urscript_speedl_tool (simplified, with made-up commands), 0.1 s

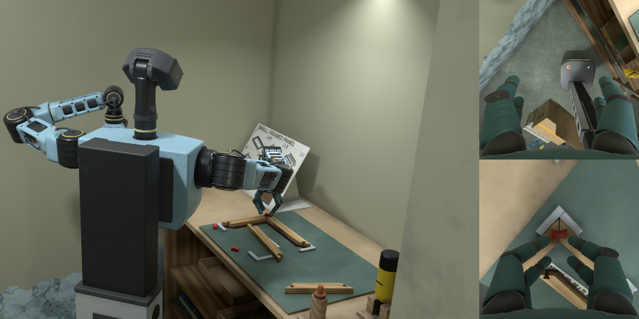R 153 823 1957, 0 100 0, 96 0 -29, 25, tips 19 -21 131, 19 21 131, -19 21 131, -19 -20 131. L -396 606 1813, 0 100 0, 97 0 -26, 112, tips 19 66 131, 19 -66 131, -19 -66 131, -19 66 131. Base. Camera 886, 2 30 95, 100 -6 0

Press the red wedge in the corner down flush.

right: speedl(in_tool([0.000, 0.000, 0.005, 0.00, 0.00, 0.00]), a=5)
right: rq_move(215)
right: set_thumb([0.000, 0.014, 0.000])
right: set_index([0.000, -0.018, 0.002])
right: set_middle([0.000, -0.022, 0.001])
right: set_ring([0.000, 0.017, 0.001])
left: speedl(in_tool([0.000, 0.000, 0.000, 0.00, 0.00, 0.00]), a=5)
left: rq_move(0)
left: set_thumb([0.000, 0.000, 0.000])
left: set_index([0.000, 0.000, 0.000])
left: set_middle([0.000, 0.000, 0.000])
left: set_ring([0.000, 0.000, 0.000])
set_base([0.000, 0.000, 0.00])
